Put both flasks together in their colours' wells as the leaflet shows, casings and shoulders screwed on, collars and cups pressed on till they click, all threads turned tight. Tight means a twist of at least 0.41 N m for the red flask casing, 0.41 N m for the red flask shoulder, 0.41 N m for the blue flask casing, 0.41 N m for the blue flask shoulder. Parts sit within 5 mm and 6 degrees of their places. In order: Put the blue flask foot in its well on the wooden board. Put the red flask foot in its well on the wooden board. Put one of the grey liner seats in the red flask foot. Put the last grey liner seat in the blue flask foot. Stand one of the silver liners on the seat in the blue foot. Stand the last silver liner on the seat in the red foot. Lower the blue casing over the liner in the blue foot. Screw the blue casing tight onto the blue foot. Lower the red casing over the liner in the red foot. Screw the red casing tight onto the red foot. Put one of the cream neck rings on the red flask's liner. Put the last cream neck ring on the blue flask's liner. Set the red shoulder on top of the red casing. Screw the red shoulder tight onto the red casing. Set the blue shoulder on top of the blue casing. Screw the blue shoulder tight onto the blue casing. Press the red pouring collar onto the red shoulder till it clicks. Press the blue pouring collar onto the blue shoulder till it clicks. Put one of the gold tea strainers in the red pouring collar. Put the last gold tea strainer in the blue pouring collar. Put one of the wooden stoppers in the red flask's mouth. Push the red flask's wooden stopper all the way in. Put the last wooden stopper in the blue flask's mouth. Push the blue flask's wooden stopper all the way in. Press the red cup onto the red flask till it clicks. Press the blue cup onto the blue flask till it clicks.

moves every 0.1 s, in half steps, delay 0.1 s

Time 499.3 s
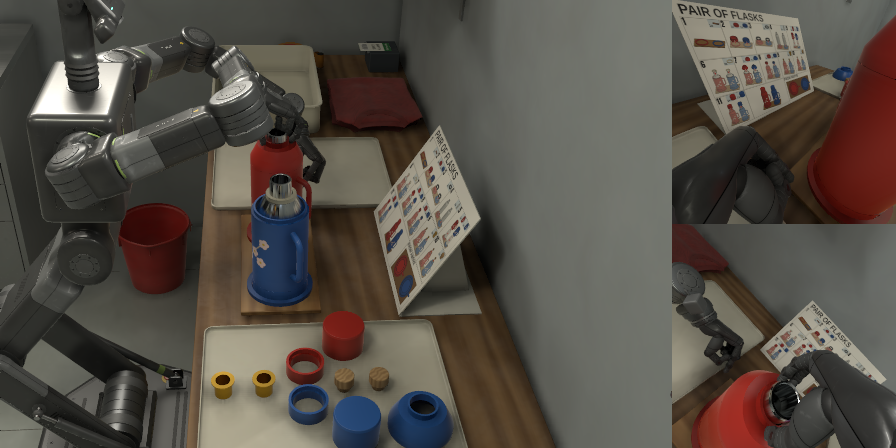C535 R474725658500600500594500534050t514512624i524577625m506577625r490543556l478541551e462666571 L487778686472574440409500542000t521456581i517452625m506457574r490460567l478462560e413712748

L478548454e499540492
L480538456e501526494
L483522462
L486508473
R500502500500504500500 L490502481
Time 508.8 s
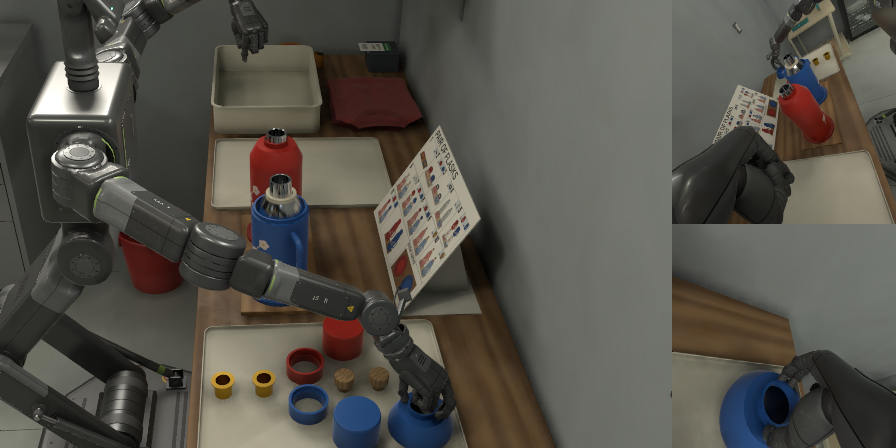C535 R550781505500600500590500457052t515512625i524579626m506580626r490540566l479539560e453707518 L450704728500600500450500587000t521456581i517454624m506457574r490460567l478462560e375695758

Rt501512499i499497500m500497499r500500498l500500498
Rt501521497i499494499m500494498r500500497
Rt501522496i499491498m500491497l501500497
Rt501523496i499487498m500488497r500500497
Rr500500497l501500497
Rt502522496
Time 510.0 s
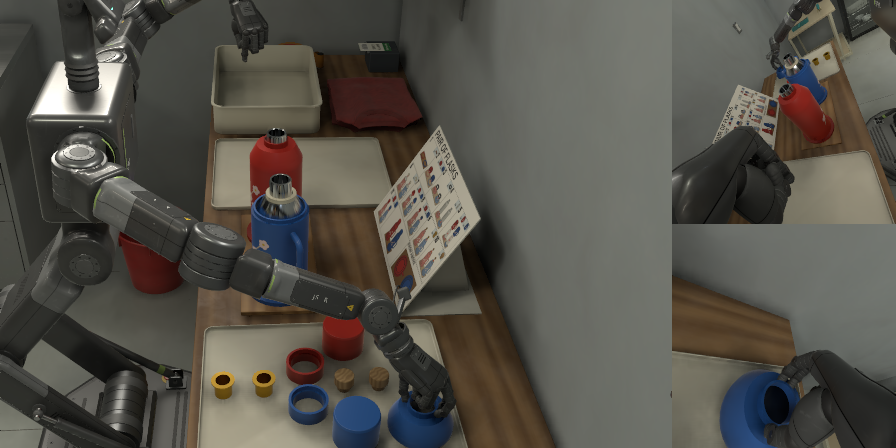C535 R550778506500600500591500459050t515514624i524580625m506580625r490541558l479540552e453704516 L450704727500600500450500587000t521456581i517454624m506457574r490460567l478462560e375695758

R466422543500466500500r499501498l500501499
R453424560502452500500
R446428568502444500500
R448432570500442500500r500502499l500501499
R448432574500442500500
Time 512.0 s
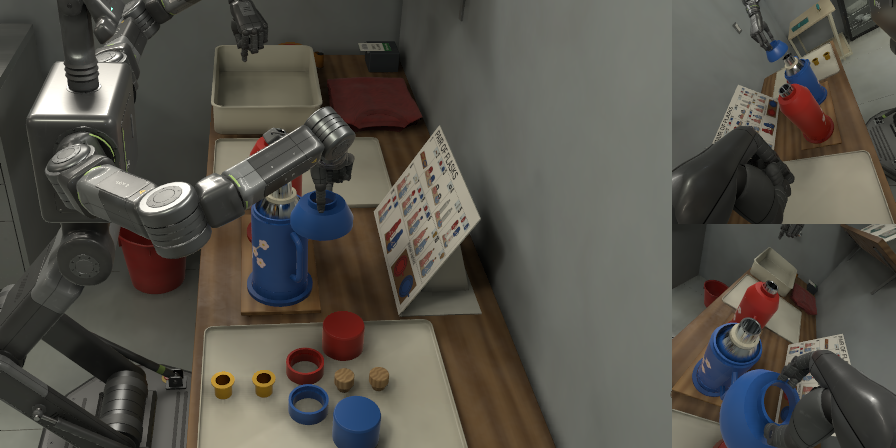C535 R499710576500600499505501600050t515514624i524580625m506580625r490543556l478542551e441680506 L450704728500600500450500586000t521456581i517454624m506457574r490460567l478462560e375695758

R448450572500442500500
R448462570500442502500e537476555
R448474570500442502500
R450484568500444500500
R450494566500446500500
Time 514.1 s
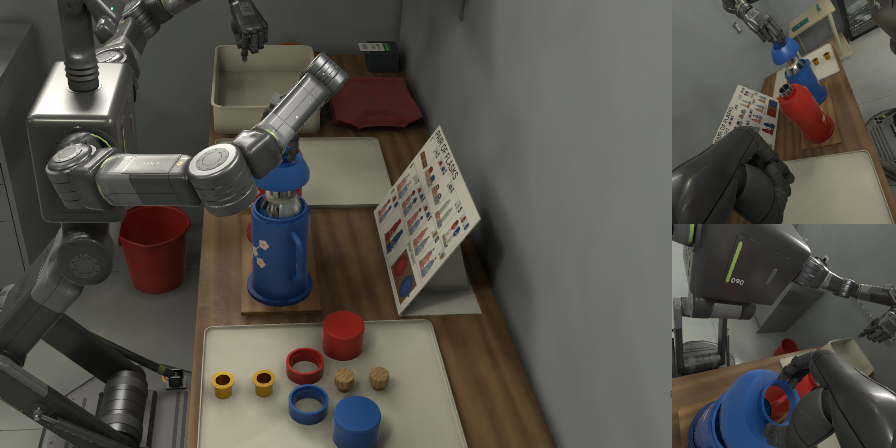C535 R478707606500600500430500571050t515514624i524580625m506580625r490543556l478542551e458678529 L450704728500600499450501587000t521456581i517454624m506457574r490460567l478462560e375695758

R500558498e503524492
R500558498e501520492
R498554498
R498544498
R500528498500504498500
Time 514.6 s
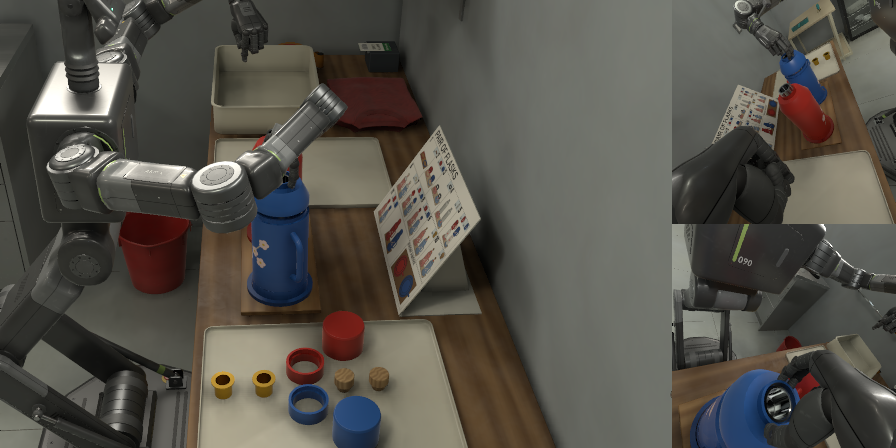C535 R478722606500600500430500571050t515514624i524580625m506580625r490543556l478542551e458684527 L450704728500600499450501586000t521456581i517454624m506457574r490460567l478462560e375695758

R498514498500522500500
R498504498500546500500
R500506498500574500500e464486447
R500506498500596500500
R500506496500604500500
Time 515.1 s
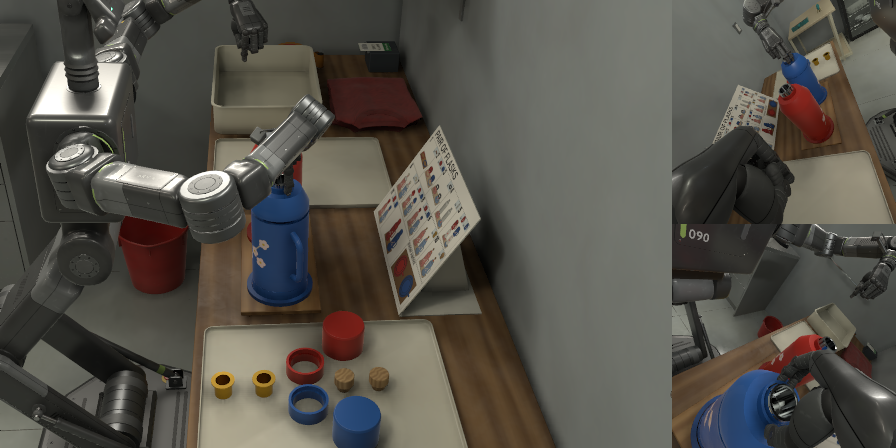C535 R478723606500600500470500596050t514513624i525579625m506579625r490543556l478542551e452682517 L449704728500600499450501587000t521456581i517454624m506457574r490460567l478462560e375695758

R500506498500606500500e448456451
R500506498500596500500
R500504498500590500500t504523496m500490498e465442487
R500504498500586500500
R498504498500584500500
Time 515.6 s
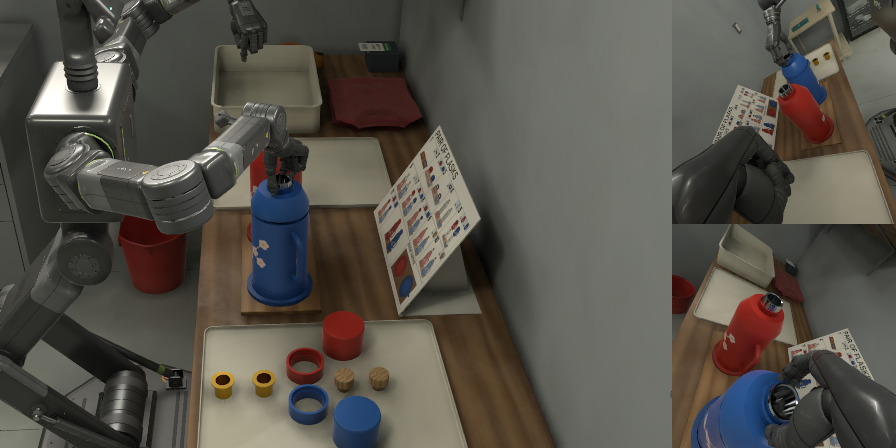C535 R478723606500600500546500589050t514513624i524579625m506579625r490543556l478542551e443673510 L449704728500600499450501586000t521456581i517454624m506457574r490460567l478462560e375695758

R498504500500584500500
R500506500500588500500e506436551
R500506500500594500500t506523496i497488498
R500506500498598500500
R500506500498604500500e527442603
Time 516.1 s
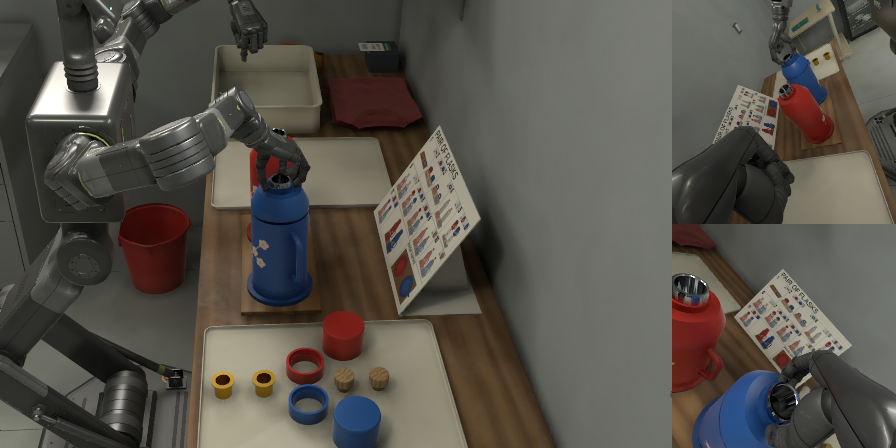C535 R478723606500600500595500531050t514514624i524579625m506579625r490543556l478542551e442658519 L449704728500600500450501587000t521456581i517454624m506457574r490460567l478462560e375695758

R500506500500608500500
R500506498500610500500e522458616
R500506500500610500500
R500506500498612500500
R502506500500610502500e516498594
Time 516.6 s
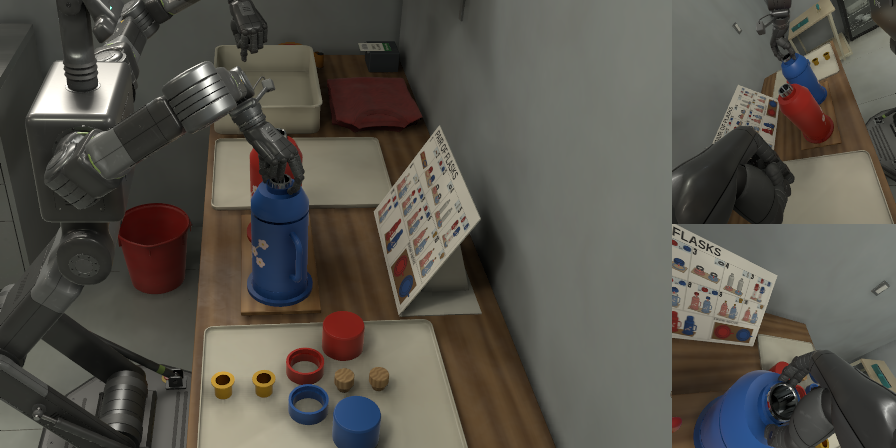C535 R478723606501600500581500441050t514514624i523579625m506579625r490543556l478542551e448646546 L449704728500600500450501587000t521456581i517454624m506457574r490460567l478462560e375695758

R502506500500610502500
R500506500500608500500
R502506500500610500500
R502506500500600502500e508508547
R502506500500580502500e481478557
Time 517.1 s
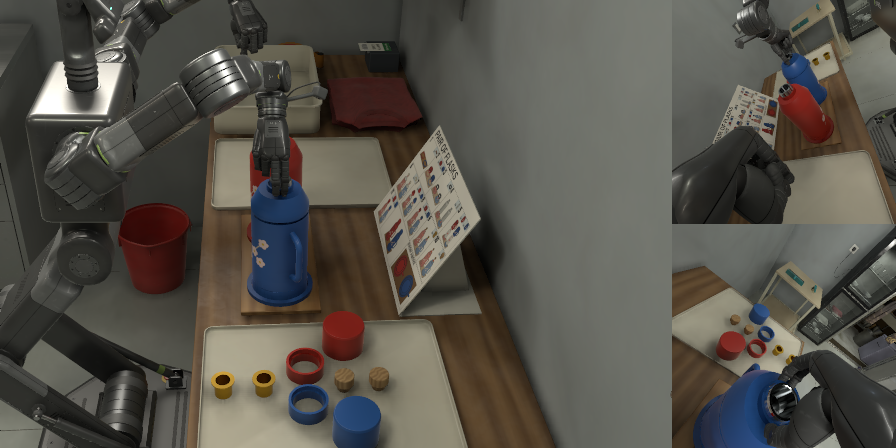C535 R478723606500600500497500400050t515514624i523579625m506579625r490543556l478542551e452648564 L449704728500600500450501586000t521456581i517454624m506457574r490460567l478462560e375695758

R502504500500554500500e467466557
R502504500500526498500
hold
hold
hold
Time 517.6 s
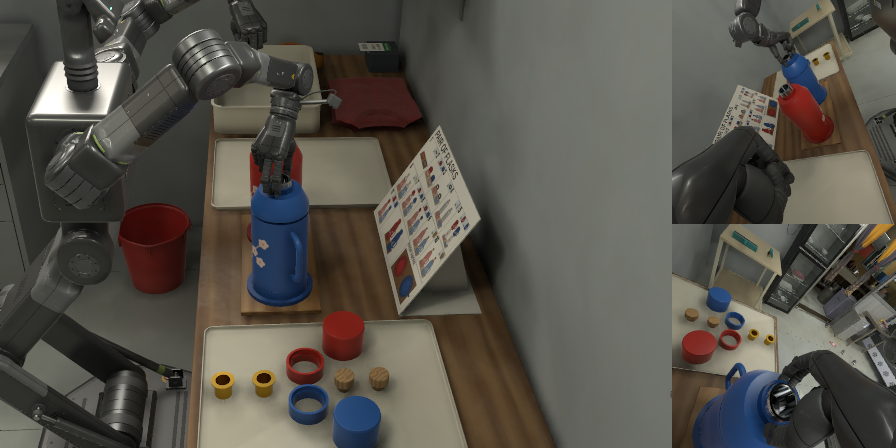C535 R478723606500600499466500406050t516514624i523580625m506579625r490543556l478542551e448644572 L449704728500600499450501586000t521456581i517454624m506457574r490460567l478462560e375695758

R502500498t502513498i499493499m500494499
R500494498502498500500t500501500i500499500m500499500
R500494498502480500500t500499500i500501500m500501500
R500494498500456500500t500499500i500501500m500501500e486484497
R500494498500424500500t500499500i500502500m500502500
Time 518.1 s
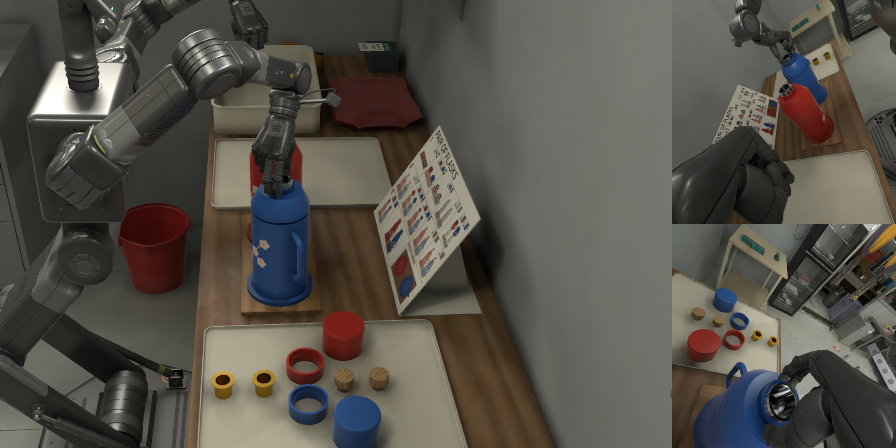C535 R478723606500600500474500403054t516512624i523582625m506581625r490543556l478542551e447643572 L450704728500600499450501587000t521456581i517454624m506457574r490460567l478462560e375695758

R498496498500402500500t500498500i500502500m500502500e489484463
R500498498500392500500t499493500i500507500m500507500r500499502l500499501e499496440
R500498498500390500500m501507500r500498506l501498505e511514419
R502498496500392500500t499496500i500504500m501504500r500499504l500498504
R502500496500392498500i500499500r500497504l501499506
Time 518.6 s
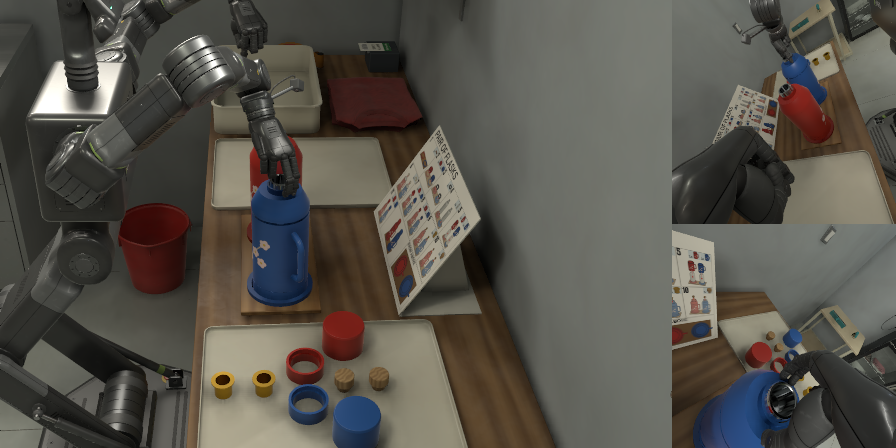C535 R478723606499600500559500420068t515506624i523589625m506589625r490542559l478540553e446641559 L449704728500600499450501586000t521456581i517454624m506457574r490460567l478462560e375695758

R500498498500392498500i500499500m500499500r500498504
R498498500500390500500l501499504
R500498498500392500500l500500502e483540390
R500500498500392500500r500500502l500500501
R500500498500398500500e480554404
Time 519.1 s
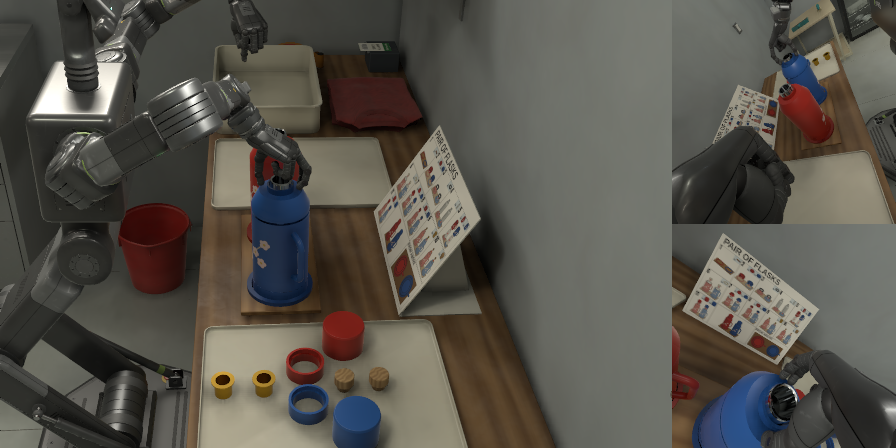C535 R478722606500600499600500504067t515506624i523588625m506588625r490539564l479539559e444648533 L449704728500600499450501586000t521456581i517454624m506457574r490460567l478462560e375695758

R502500498502402500500r500501501
R502500498502410502500r500501501
R502500498500416502500
R502498498500418500500
R500500498502416500500e520582474
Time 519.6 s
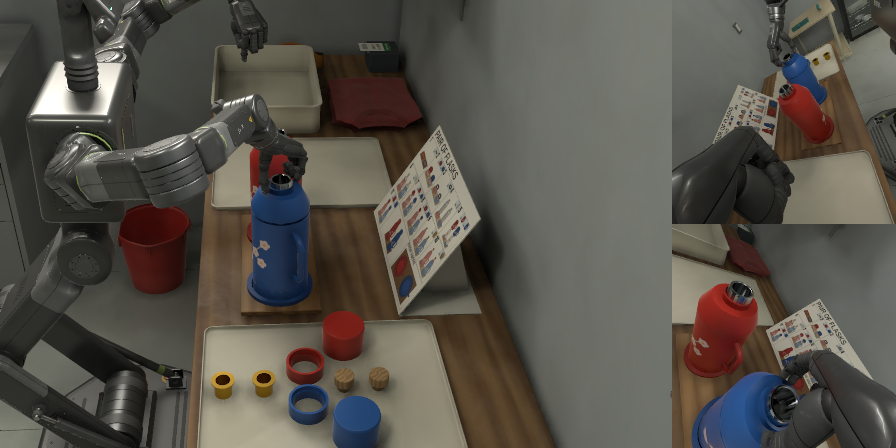C535 R478722606500600499558501582067t515506624i523588625m506588625r490540566l479539559e441665512 L449704728500600499450501586000t521456581i517454624m506457574r490460567l478462560e375695758

R500500498502414500500e537604489
R503502494500408500500e545604508
R503500494500398500500
R500500498500392500500
R498498500500390500500
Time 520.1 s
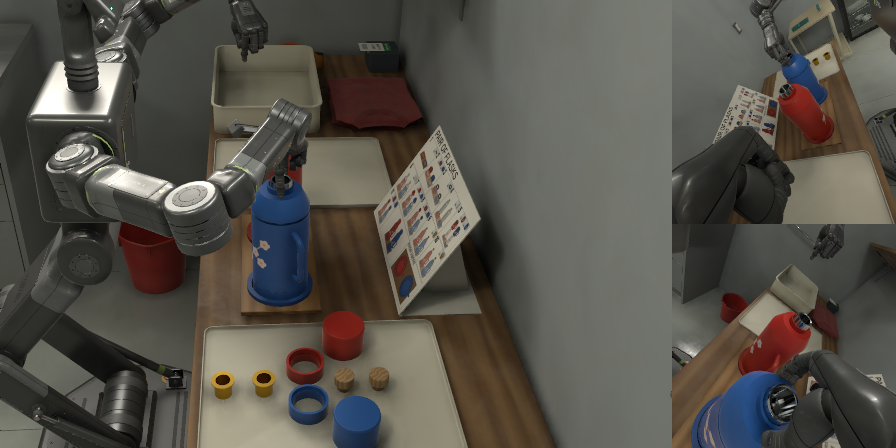C535 R478723606500600500486500599067t515506624i523588625m506588625r490540566l479539559e449684513 L450704727500600500450500587000t521456581i517454624m506457574r490460567l478462560e375695758

R498500500500402500500
R498502500500422500500e537508561 L498498498
R498504498500450498500
R498500496500478498500
R498500496500494500500
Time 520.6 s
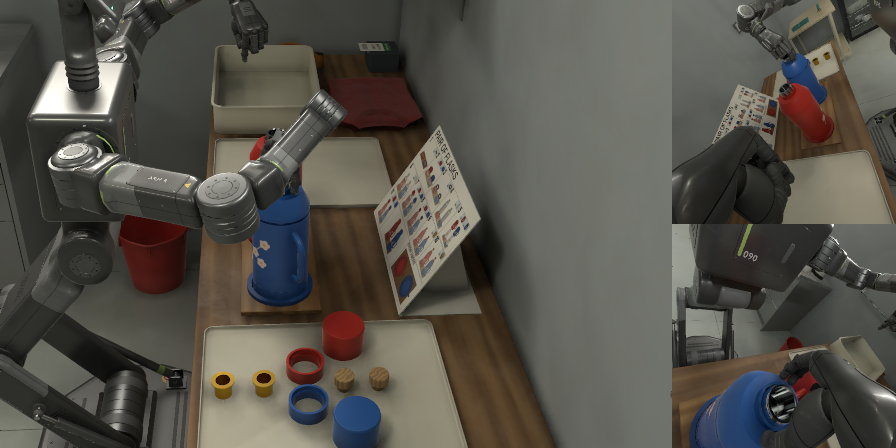C535 R478723606500600500426500568067t515506624i523588625m506588625r490540566l479539559e460689528 L450704728500600499450501586000t521456581i517454624m506457574r490460567l478462560e375695758

hold
hold
hold
R500500496t500503500i500497500m500497500
R501502494t500509500i500491500m500492500
Rt500512500i500488500m500488500
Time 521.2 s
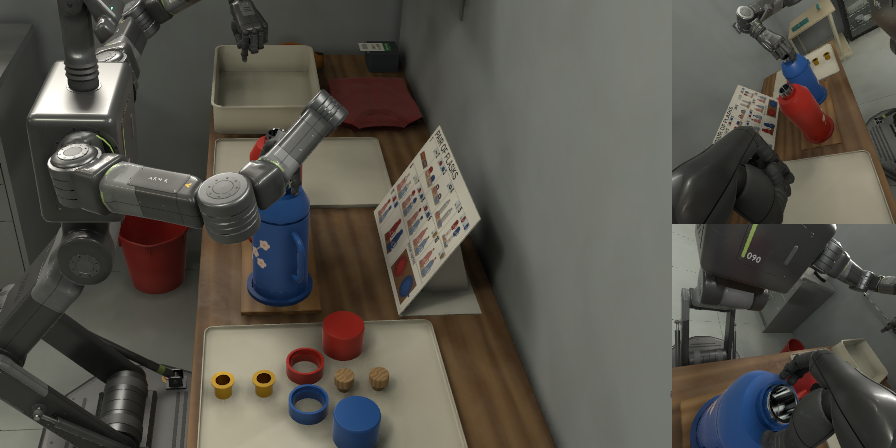C535 R478723606500600500426500567066t515506624i523587625m506588625r490540566l479539559e460689528 L450704728500600499450501587000t521456581i517454624m506457574r490460567l478462560e375695758

R498502496500504500500t500512500i500488500m500488500
R498504498500522500500t500498500i500497500m500488500
R500504498500544500500t501510499i500496499m500498499r500500499
R500504496498574500500t503523497i499492499m499495498r500500497l500500497e465486441
R501504494498596500500t504533493i499488498m499492497l501500497
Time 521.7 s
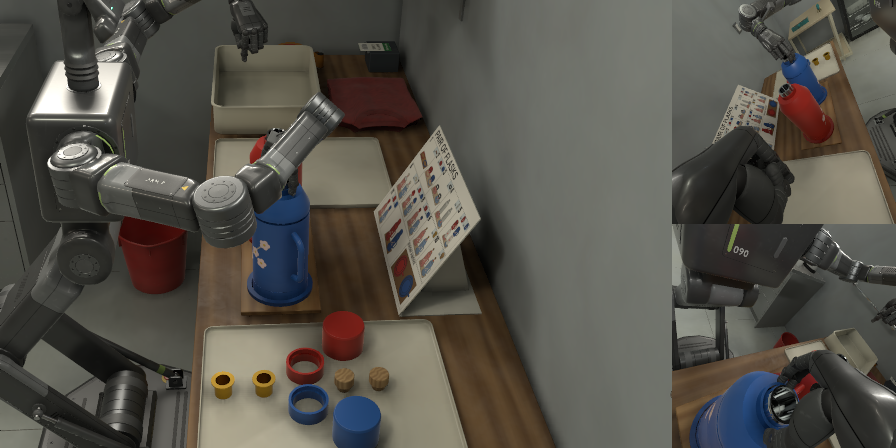C535 R478724606500600500442500581053t514510624i524578625m507578625r490540565l479539559e456689522 L449704728500600499450501586000t521456581i517454624m506457574r490460567l478462560e375695758

R500504496500608498500t505531494m499490497r500500497
R500504498500608498500t505531494i498483497m500486497r500500497l501501498e450466446
R500504498500598500500t506529494i498482497l500500498e459450466
R500504498500592500500r500500497l500500498
R498504498500590500500t506530493r500500497l500500498
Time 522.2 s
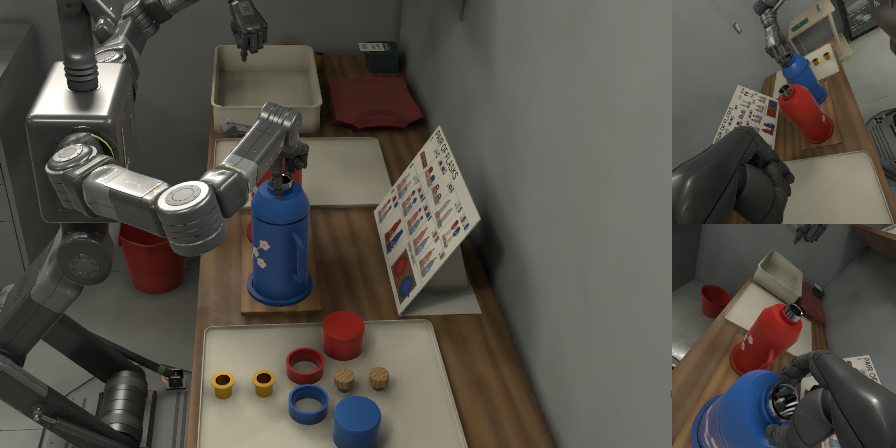C535 R478724606500600500520500598050t513514624i524579625m506579625r490540561l479540555e446681510 L449704727500600500450501587000t521456581i517454624m506457574r490460567l478462560e375695758

R498504498500590500500
R498504500500588500500r500501498l500501498e506454527
R498504500500592500500e512440545
R498504500500594500500
R500504500500598500500t506530493r499501498l500501499
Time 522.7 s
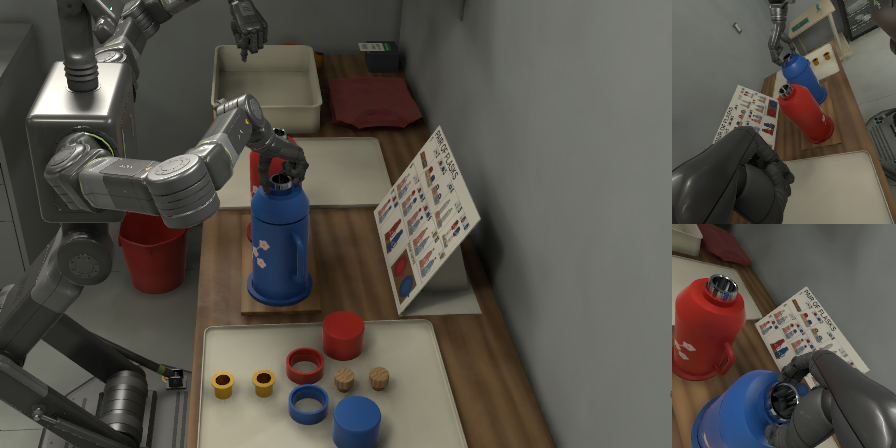C535 R478724606500600500588500547050t514514624i525579625m506578625r490541558l478541552e446666517 L449704727500600500450500587000t521456581i517454624m506457574r490460567l478462560e375695758

R500504500500604500500e536446597
R502504498498610500500
R500504498498612500500t507530493r500502499e531458613
R500504498500610500500
R500504498500612500500e513472604
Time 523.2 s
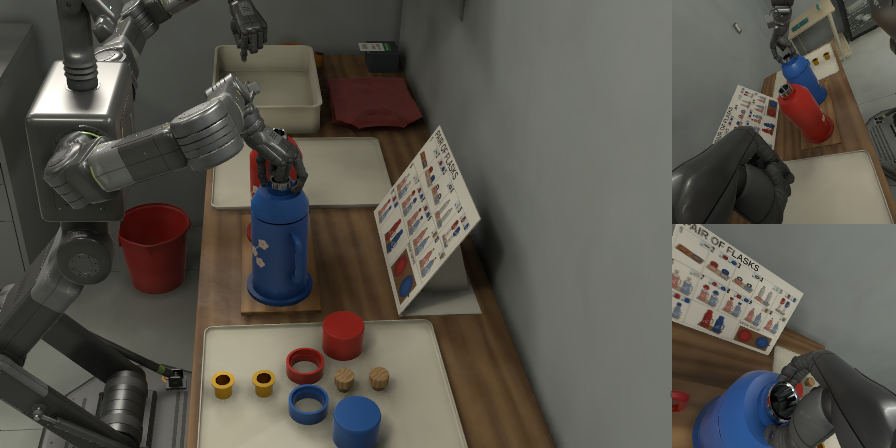C535 R478724606500600500590500457050t514513624i525578625m506578625r490543556l478542551e453656542 L449704728500600500450501587000t521456581i517454624m506457574r490460567l478462560e375695758

R502504498500612502500e493452606
R502504498500612500500e490460595
R502504498500610500500
R502504498500612500500e507506557
R502504498500596502500e493490554
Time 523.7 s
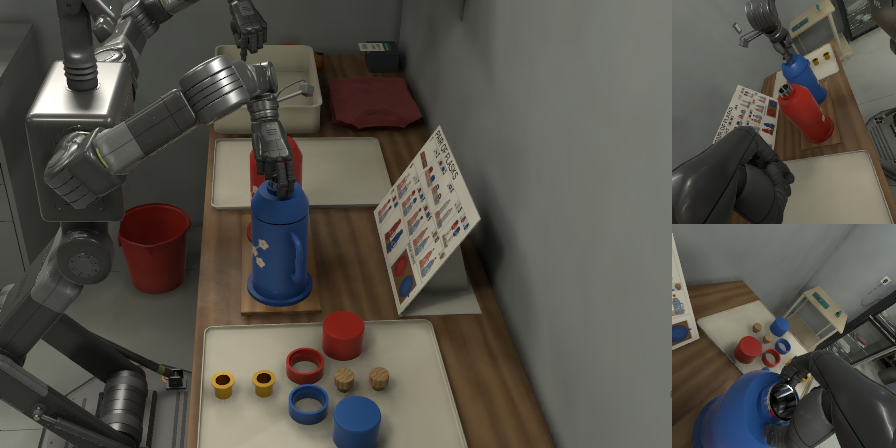C535 R478724606500600500523500403050t515513624i525578625m506578625r490543556l478542551e453650560 L449704728500600499450501587000t521456581i517454624m506457574r490460567l478462560e375695758

R502504498500574500500e470464564
R502504498500548500500e467462555
R502502498500522498500
hold
hold
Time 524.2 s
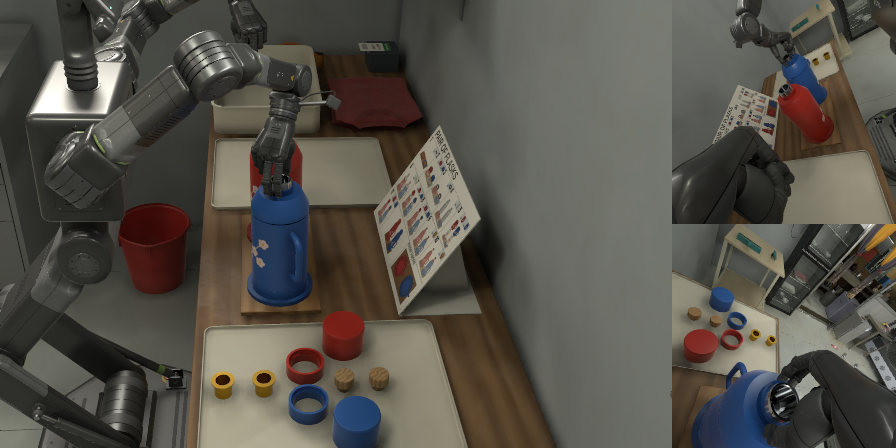C535 R478724606500600499467500405050t516513624i525579625m506578625r490543556l478542551e448644572 L449704728500600499450501587000t521456581i517454624m506457574r490460567l478462560e375695758

R504498496t504522496i498488498m500491498
R502494498502498500500t501506500i499497500m500497500
R502494498500480500500t500499500i500501500m500501500
R500494498500454500500t500499500i500501500m500501500
R500494498500424500500t499499500i500502500m500502500e481480484
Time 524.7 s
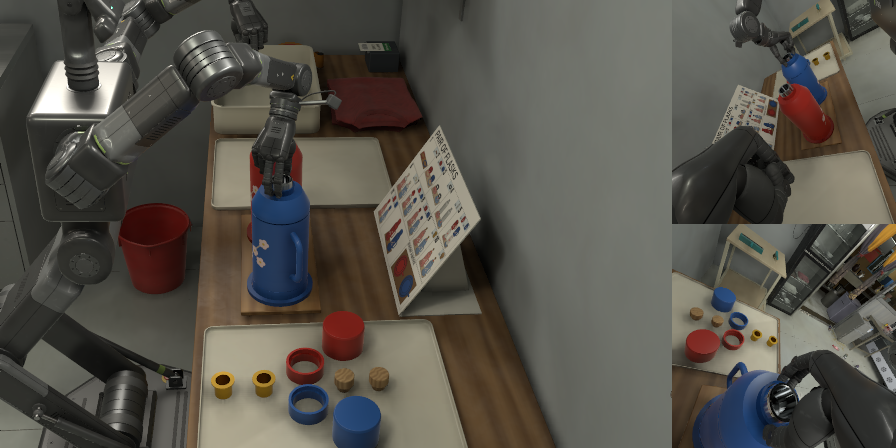C535 R478724606500600500477500403053t516511624i524580625m506579625r490543556l478542551e447643571 L450704728500600499450500587000t521456581i517454624m506457574r490460567l478462560e375695758

R498496498500402500500t499498500i500502500m500502500e487486461
R498498498500392500500t499494500i500505500m500506500r500499502l500499501e497496438
R500500498500390500500t500494500i500508500m500509500r500498504l501498503e511514417
R502500498500390500500t500496500m500507500r500497505l501497504
R502500498502390500500i499502500m500502500r500499506l501499505
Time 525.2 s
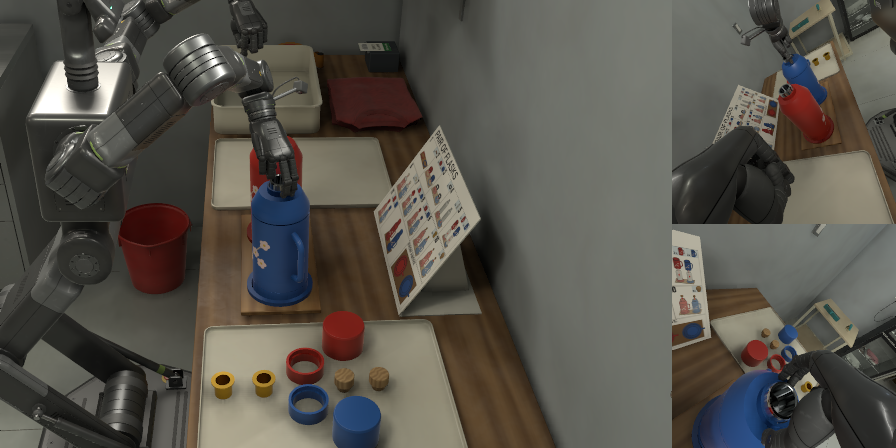C535 R478723606500600500554500416065t515507624i524586625m506586625r490542558l478541552e447642558 L449704728500600499450501587000t521456581i517454624m506457574r490460567l478462560e375695758

R500498498502390500500
R500498498500388500500r500500503l500500502
R500498498500388500500t500501500i500499500r500500502l500500502e479542388
R500498498500390500500r500500502
R500498496500398500500r500500502l500500502
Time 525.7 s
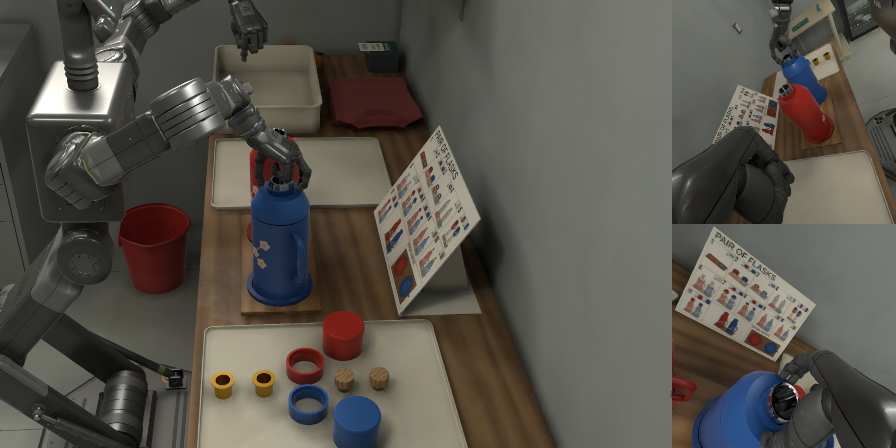C535 R478723606499600500600501510068t515505624i523588625m506589625r490541564l479539558e443652525 L449704728500600499450501586000t521456581i517454624m506457574r490460567l478462560e375695758

R500500496502404500500e480556424
R502500498502410500500
R502500498502414500500
R502500498500418500500e513570469
R502500498500416500500e528592478
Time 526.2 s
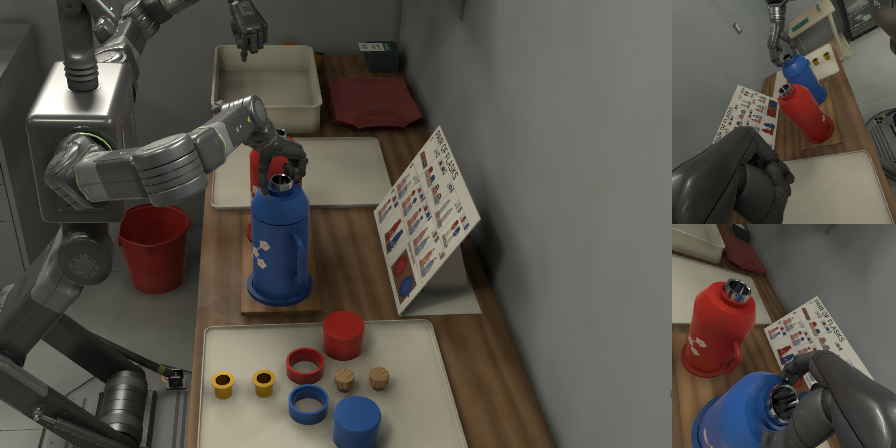C535 R478723606500600500566500575067t515506624i524588625m506589625r490541566l478539560e440664513 L449704728500600499450501587000t521456581i517454624m506457574r490460567l478462560e375695758

R500500498500412500500e540602497
R500500496500406500500e545592516
R500500496500398500500
R500500498500392500500
R500500500500388500500e552522569
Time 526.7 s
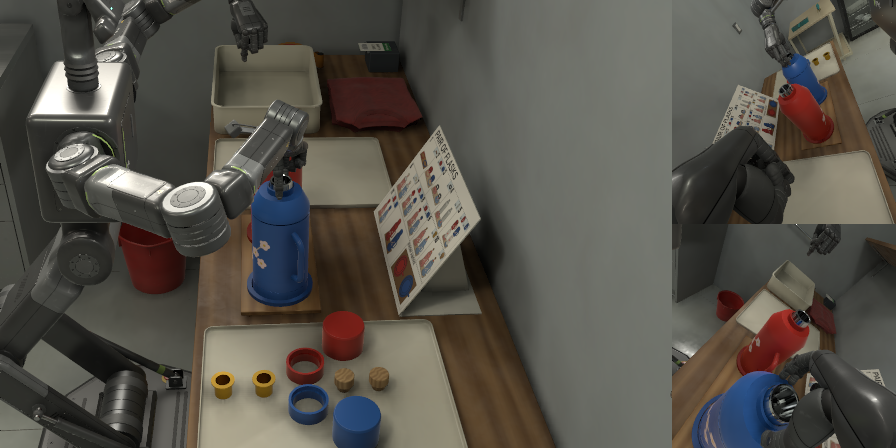C535 R478723606500600499491501600067t515506624i524588625m506589625r490541566l478539560e450685514 L450704727500600500450500587000t521456581i517454624m506457574r490460567l478462560e375695758

R500500500502396500500
R500502500500418500500
R498502498500448500500
R498502496500474500500
R498500496
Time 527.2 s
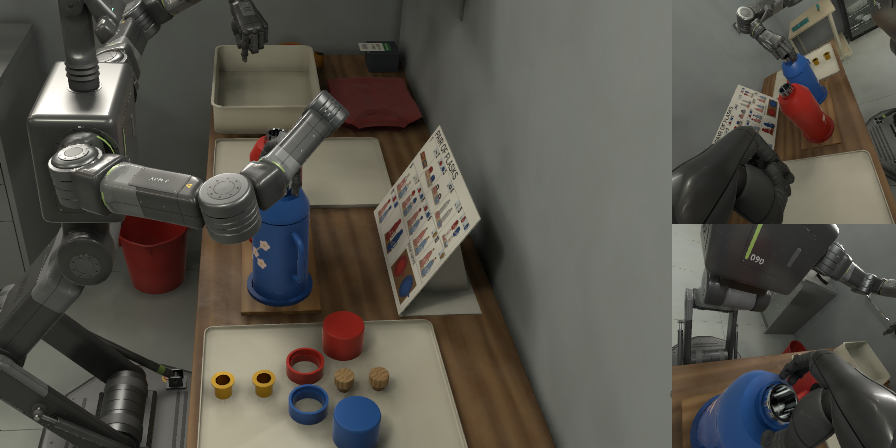C535 R478724606500600501421499561067t515506624i524588625m506589625r490541566l478539560e461690530 L450704728500600499450501586000t521456581i517454624m506457574r490460567l478462560e375695758

hold
hold
R498500498t500505500i500495500m500495500
R498502498t500511500i500490500m500489500
Rt500512500i500488500m500488500
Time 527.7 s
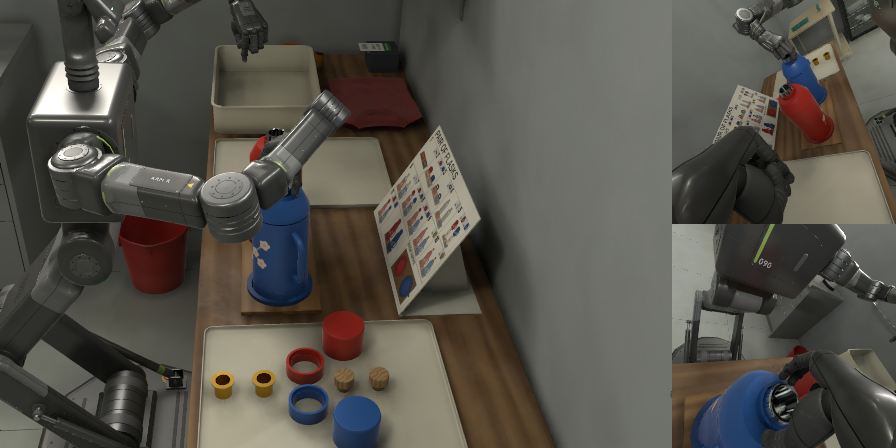C535 R478724606500600500420500561059t515510624i524583625m506585625r490541566l478539560e461690530 L450704728500600499450501587000t521456581i517454624m506457574r490460567l478462560e375695758

R500504496500504500500t500499500i500488500m500488500
R500504498500522500500t500504500i500499500m500499500e491494483
R500504498498546500500t501516498i499495499m500497498r500500498l501500498
R502504496498576498500t502529495i499491498m500493497r500500497
R500504496500596498500t504531494i498487498m500490497l501501497e454488426
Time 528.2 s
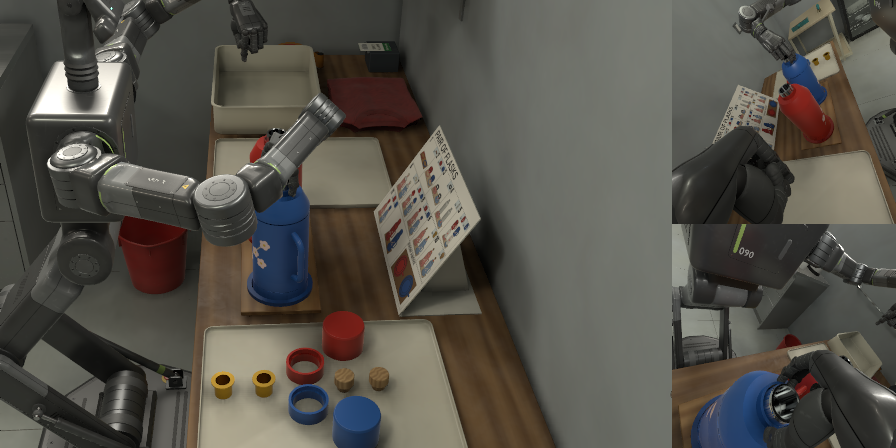C535 R478724606500600500442500582051t514512624i524579625m506578625r490541564l479539558e457689523 L450704728500600499450501587000t521456581i517454624m506457574r490460567l478462560e375695758

R500504496500608500500t504531494i498483497m500487497r500500497
R500504498500610500500t505530494r500500497l501500497
R498504500500604500500i498482497l500500498e454454456
R498504498500594498500r500500497l500500498
R498504498500590500500t506531493i497484497l500500498
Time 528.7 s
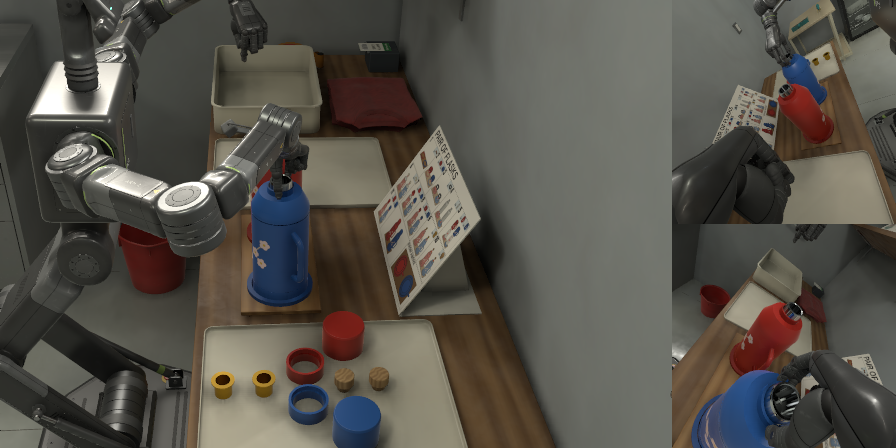C535 R478724606500600500528500596050t513513624i525578625m506578625r490541560l479540555e445680510 L449704728500600499450501586000t521456581i517454624m506457574r490460567l478462560e375695758

R500504498500590500500
R500504500500590500500t507531493r500501497l500501498e498450518
R498504500500592500500e507440535
R498504498500594500500
R500504500498600500500e530442573
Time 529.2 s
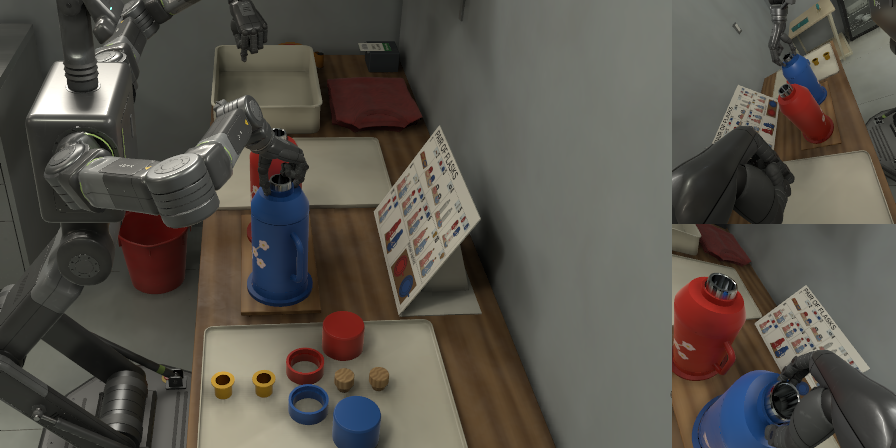C535 R478725605500600500589500546050t515513624i524579625m506578625r490541557l478541552e445668515 L449704727500600500450500587000t521456581i517454624m506457574r490460567l478462560e375695758

R502504500498606500500t506530493i498483497r499501499l500501499
R502504498498610500500e537448608
R502504498500610500500
R502504498500612500500e529470609
R500504498498610500500e519474604
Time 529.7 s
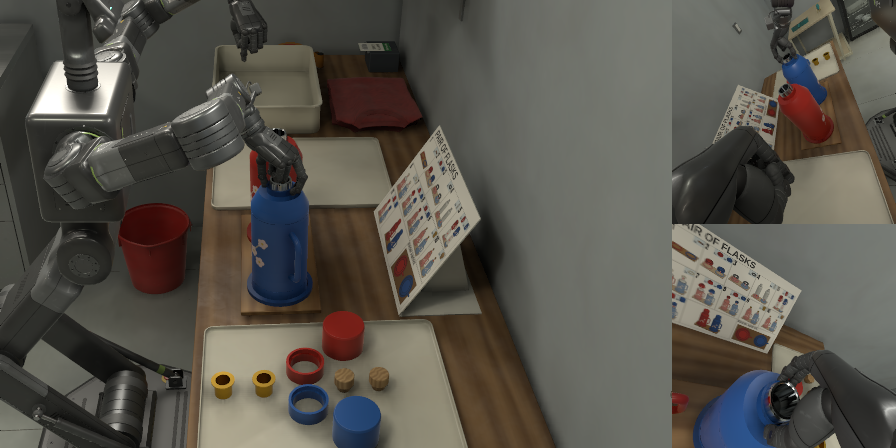C535 R478725606500600501589501454050t515513624i524578625m506578625r490542556l478542551e453657540 L449704728500600500450501587000t521456581i517454624m506457574r490460567l478462560e375695758

R500504498498612500500e497452608
R502504498500612500500e490456599
R502504498500610500500
R502504496500612500500e509506561
R502504496500596500500e502502546
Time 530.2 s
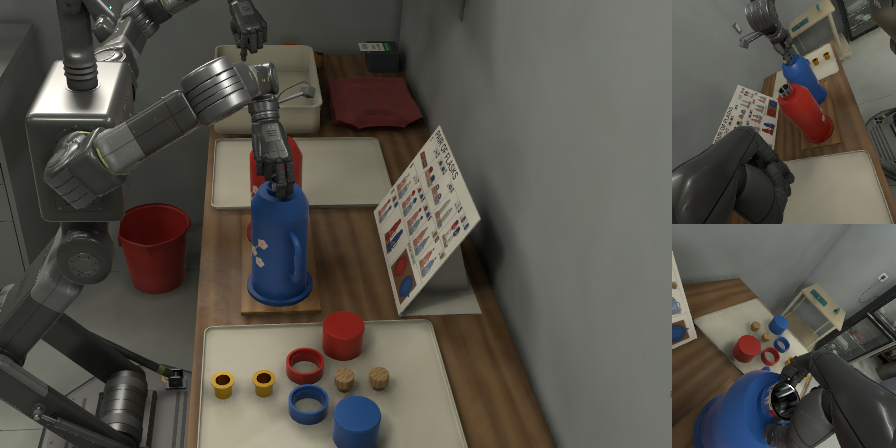C535 R478725606500600500511500401050t514513624i525578625m506578625r490542556l478542551e454650561 L449704728500600500450501586000t521456581i517454624m506457574r490460567l478462560e375695758

R502504498500574502500e486480549
R500502498500546500500e480474540
Rt508530493r500501500
hold
hold
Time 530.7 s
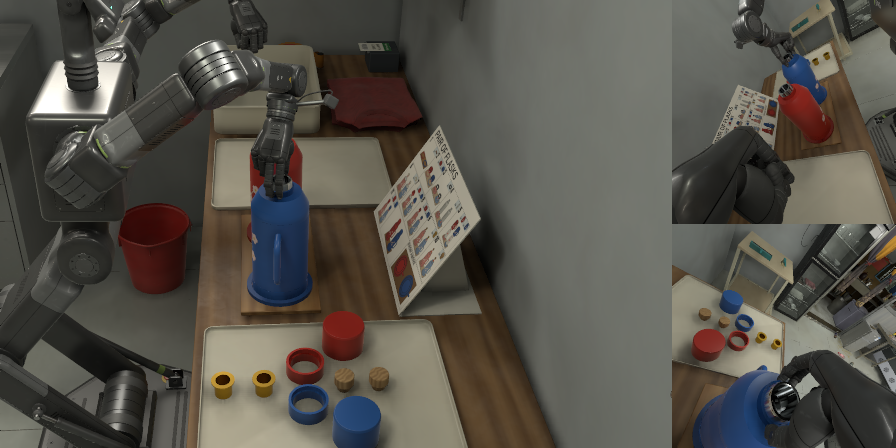C535 R478725606500600500476500403050t514514624i525578625m506578625r490543556l478542551e451647568 L449704728500600499450501587000t521456581i517454624m506457574r490460567l478462560e375695758

hold
Lt500499504i499494502m500500502
Lt499504522i499478505m500498516
Lt496524540i501459504m499482538
Lt495548537i503452499m500451546l501499500
Rt508530493m499487497 Lt495551520i505462495m501442532
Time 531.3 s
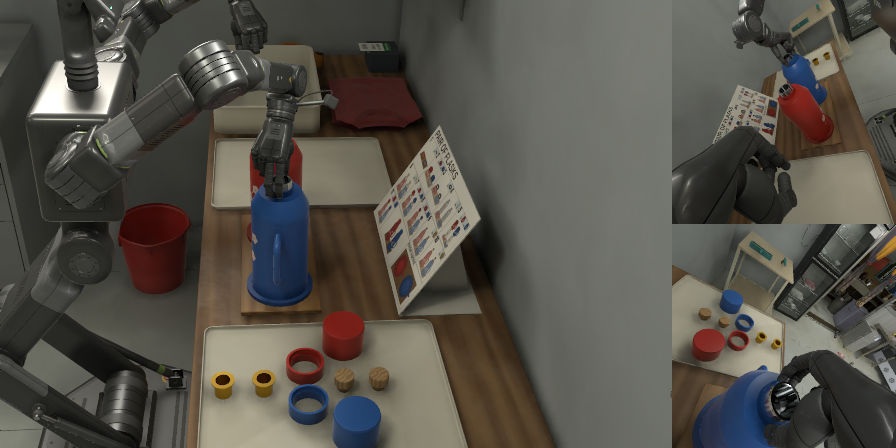C535 R478725606500600500476500403050t515513624i524578625m506578625r490543556l478542551e451647568 L449704728500600499450501587034t518477619i518415629m505439613r490460567l478461560e375695758

Lt498533504i506479495m502455512
Lt499516498m501479501
hold
hold
hold
hold
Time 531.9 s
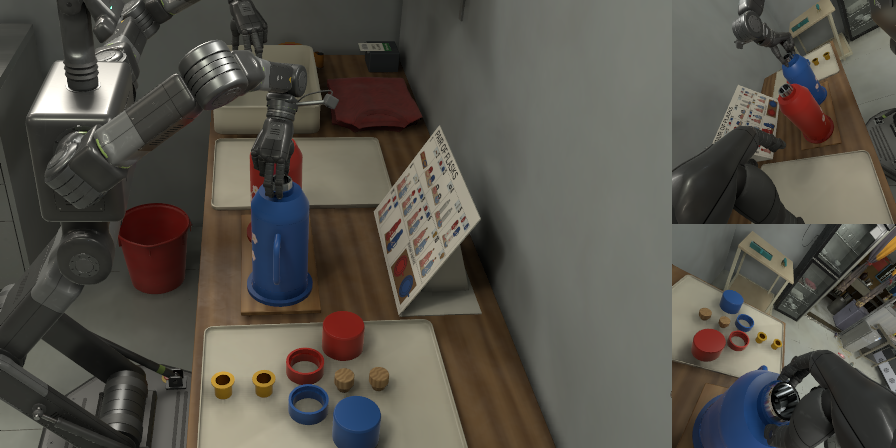C535 R478725606500600500476500403050t515513624i524579625m506578625r490543556l478542551e451647568 L449704728500600499450501587096t515513623i523399626m506394625r490460567l478461560e375695758

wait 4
Rt509530493i497482497
Rt508528495i497484498m500489498 Lt500495501i500498499m500501500
R502500496t504513499i499493499m500495499 Lt500489502i500504500m500507500
R502496496t498500500i501500500m500501500 Li501508499m500512500
Rt498499500i501501500m500501500 Lt500493501i501505499
Rt499499500i500502500m500502500 Lt500496500
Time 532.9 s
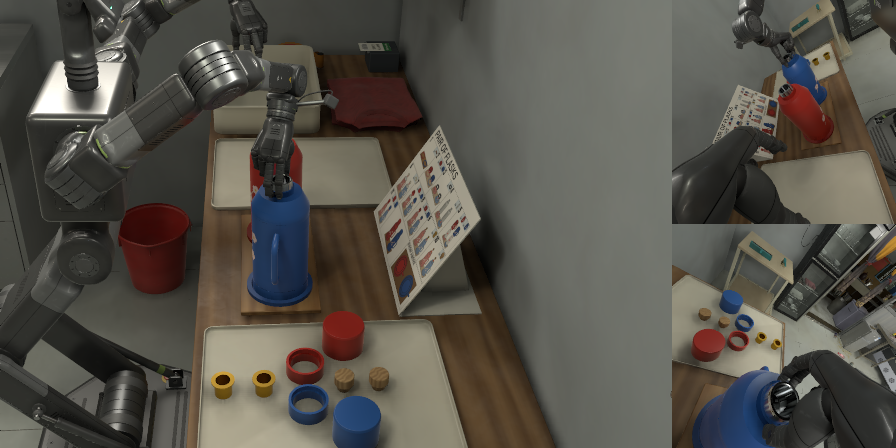C535 R478725606500600500476500403052t516512624i524579625m505578625r490543556l478542551e451647568 L449704728500600499450501587086t515504624i523405627m506401625r490460567l478461560e375695758

Rt500499500i500502500m500502500 Li500499499m500502500
R500496498t500497500i500504500m500504500 Lt500494500i500501500m500504500r500500499l500500499
R502478498500494500500t500491499i500509500m501510500r500499502l501498502 Lt500499500i500499500m500501500
R504454496500486498500t500491500i500509500m501510500r500498506l501497503 Lt500501500i500499500
R508444495501466494500t500494500r500499504l500499504e471468487 L504500478i500499500l501500500
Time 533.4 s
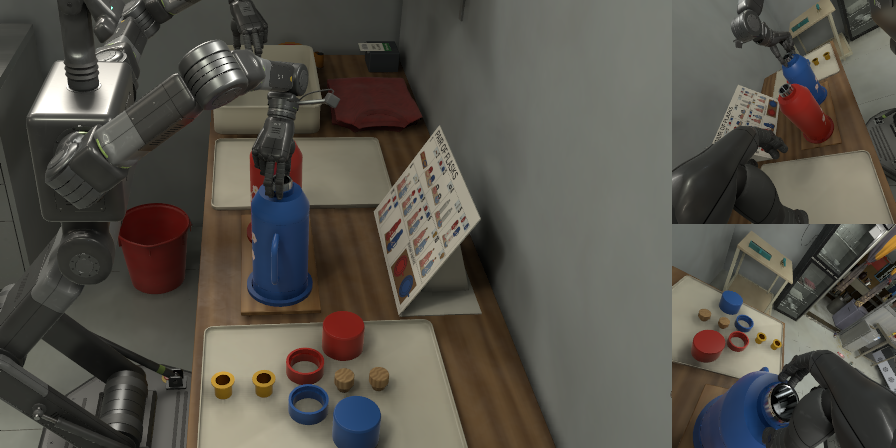C535 R479722606500600500478500402066t515505624i524587626m506587625r490542557l478540552e449645567 L450704728500600499450501587075t515498625i524407626m506408625r490460566l478461559e375695758

R515450493501442488500r500499503l500499503e468464477 L508500453m500499500
R521464492503428486500i499501500r500500502e471472461 L514502425502498500500
R525474490505424486500t500501500l501500502e477480446 L520502403
R525486490509424489500r500500502l501500502e484492432 L525504394500498500500
R527492490511424491500r500500502e487502419 L525504392
